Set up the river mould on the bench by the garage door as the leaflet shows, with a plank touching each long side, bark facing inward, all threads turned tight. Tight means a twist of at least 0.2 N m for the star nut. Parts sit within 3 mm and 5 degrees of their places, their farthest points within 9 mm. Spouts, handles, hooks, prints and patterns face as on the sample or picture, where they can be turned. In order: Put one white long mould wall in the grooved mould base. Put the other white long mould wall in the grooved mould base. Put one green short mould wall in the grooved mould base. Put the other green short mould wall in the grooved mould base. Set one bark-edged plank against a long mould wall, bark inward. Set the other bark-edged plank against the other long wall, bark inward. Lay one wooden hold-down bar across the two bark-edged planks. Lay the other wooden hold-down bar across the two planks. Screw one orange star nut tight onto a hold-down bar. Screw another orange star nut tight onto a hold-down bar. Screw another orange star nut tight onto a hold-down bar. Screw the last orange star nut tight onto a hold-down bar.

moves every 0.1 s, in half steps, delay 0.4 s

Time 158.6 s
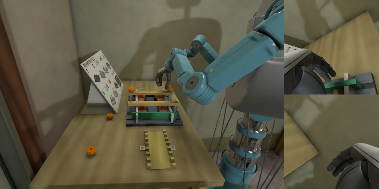C525 R574566521500600501474499596047t515515624i521578625m504578626e640560484 L536578471500600501554500416040t513478623i521422625m504423625e553546378

L453500476t496505500
L441502499t493501500
L447500508t493497500
L464500501t492491500
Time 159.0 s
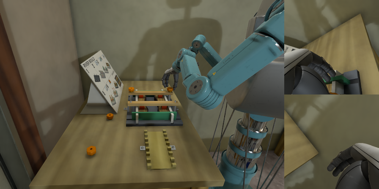C525 R575566521500600501474499596047t515515624i521578625m504578626e640560484 L541578463500600501554501416046t522483624i521422625m504423625e553548370

L496500485t493488499
L531500471t499498499i500502500m500503500
L552498484t501495500i500504501m500505500
L554500505t502496500m500505500
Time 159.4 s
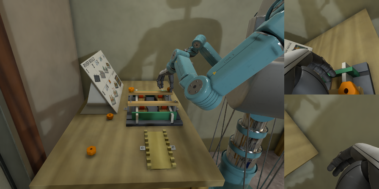C525 R575566521500600501474499596047t515515624i521578625m504578626e640560484 L532578461500600500555500416053t516490625i521422625m504423625e550546369

L533500512i500505500m500505500
L514500505t501496500i500506500m500505500
Lt501496500i500506500m500505500
Li500505500m500505500
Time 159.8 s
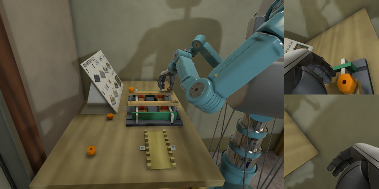C525 R575566521500600501474499596047t515515624i521578625m504578626e640560484 L538578458500600501555501416043t514483624i521425626m504426625e553548367

Lt500496500i500506500m500505500
Lt500496500i500501500m500501500
Lt501486497i500510497m500504498
Lt503472491i499519493m501509496
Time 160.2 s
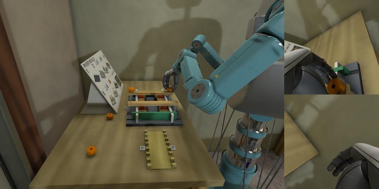C525 R575566521500600501474499596047t515515624i521578625m504578626e640560484 L541578459500600501555500416031t515478624i521431626m504432625e554549367

Lt504461484i499527489m501514494
L500500500500522500500t503469489i499521492m501511496
L500502500500560500500t502472490i498519493m500509496
L502502501500590500500t502468488i496521492m500510496
L500504500500598500500t501465485i497524490m500511495
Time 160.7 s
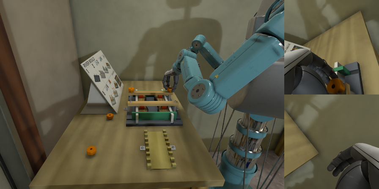C525 R575566521500600501474499596047t515515624i521578625m504578626e640560484 L541578459500600500555500416025t516475624i523435625m504434625e554549367

L500504500500600500500t499463484i498526489
L501504498500600497500t496463484
L503504500500602497500t493465485i503528489m502508497
L503504500500602500500
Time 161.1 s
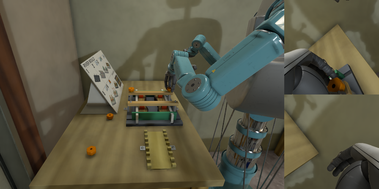C525 R574566521500600501474499596047t515515624i521578625m504578626e640560484 L541579459500600500504500400024t522474624i520434625m503437624e544541364

L506504499500602500500t486467486i505530488
L505504496498604499500t483467486m501505498
L506502495498584499500t480468485
L505502494497546500500t477469485i503531487
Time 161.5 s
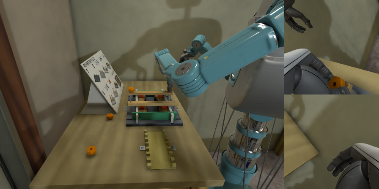C525 R574566521500600501474499596047t515515624i521578625m504578626e640560484 L541579460500600501438501421020t530471623i517432625m504440623e538532373

L506502492
hold
Li504532486
Lt483476491i504527489
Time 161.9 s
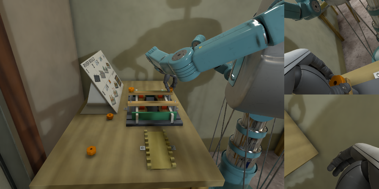C525 R574566521500600501474499596047t515515624i521578625m504578626e640560484 L541579460501600501407501463016t534468622i516432625m503442623e538526387

L506498492t495492498i502509498m500501499
L506494492t500501500i499500500m500499500
Li499499500m500498500
Lt498502500i500498500m500497500
Lt498503500i500498500m500496500
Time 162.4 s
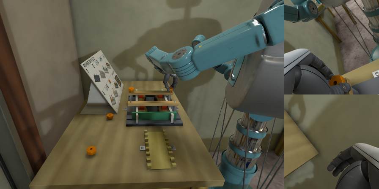C525 R574566521500600501474499596047t515515624i521578625m504578626e640560484 L541579460501600501407501463016t535468622i517432625m503442623e538526388

L506496492498498499500t495507501i501495500m500491500
L508496493498470499500t488513503i502490500m501483501
L509496494498438499500t486511502i505489499m501480501
L504498495500420500500t487507502i505496500m502485502
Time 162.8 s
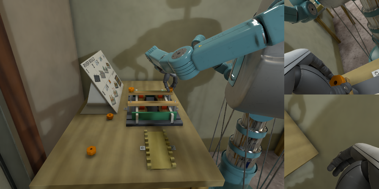C525 R574566521500600501474499596047t515515624i521578625m504578626e640560484 L540578460500600501407500464021t535470621i515429625m502441623e538526388

L501502498500418500500t491503500i503502500m501496501
L500502500500418500500i501505501m501502501
L502500501500422500500t496495500i501502500m500502500
L501500498503450500500i501505500m500505500
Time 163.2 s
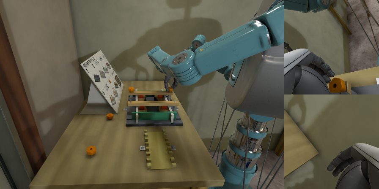C525 R575566521500600501474499596047t515515624i521578625m504578626e640560484 L541578459500600500426500433047t521482624i520418625m503421625e538530377

L500502500i500505500m500505500
Lt500497500i500505500m500505500
L500502500498500499500t500497500i500505500m500505500
Lt500496500i500505500m500505500
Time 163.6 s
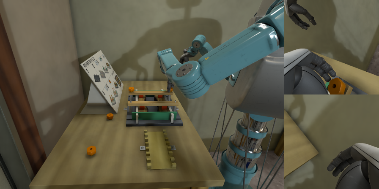C525 R575566521500600501474499596047t515515624i521578625m504578626e640560484 L542578459500600501468501405042t515480624i521423625m504423625e539535366

Lt500502500i500505500m500505500
Li500505500m500505500
Li500501500m500505500
L500500500m500505500
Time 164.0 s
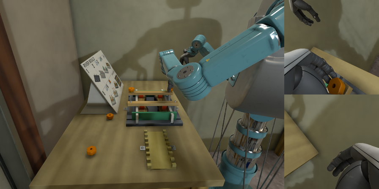C525 R575566521500600501474499596047t515515624i521578625m504578626e640560484 L541578459501600500469500405032t515477624i521430625m504430625e539535366

Lt501493499i500505499m500502499
Lt502477494i499516495m500506497
Lt504465488i499524492m500511495
Lt503472491i499519493m500509496
Li499520493m501510496
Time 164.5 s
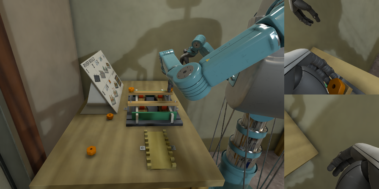C525 R575566521500600501474499596047t515515624i521578625m504578626e640560484 L542578459501600500469501405031t515479624i521432626m504435626e539535366

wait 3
L500500497500530500500
L500502497500558500500
L501502498500572500500t502471490i499522492m500510496
L502504497500570500500t499468488i499525491m500510496
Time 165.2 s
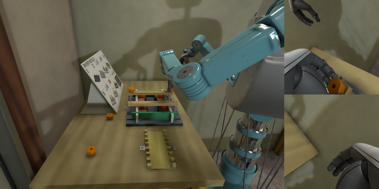C525 R575566521500600501474499596047t515515624i521578625m504578626e640560484 L541578459501600500469500405026t515475624i521434625m504435625e539535366

L502504497500546500500t496465486i499528489m500510496
Lt494464485i500530488
Lt492464484i502530487
L502502497t491465484i505531487m502509496
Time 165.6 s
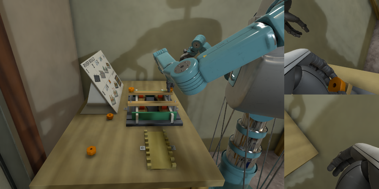C525 R574566521500600501474499596047t515515624i521578625m504578626e640560484 L541579459500600500436501424024t522474624i521433625m504438624e537531375

Lt490465484
L504500495t495482495i500517495m501505498
L504496495t499500500i496502499m499500500
Lt500501500i496499500m499499500
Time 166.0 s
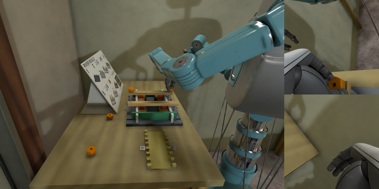C525 R575566521500600501474499596047t515515624i521578625m504578626e640560484 L541579459501600501426501432022t524473624i518432625m503439624e537530377

L502496497t499501500i498499500m500498500
Lt499502500i499499500
Lt499503499i499499499m500498499
L504498498500486500500t496508500i500493499m500488499
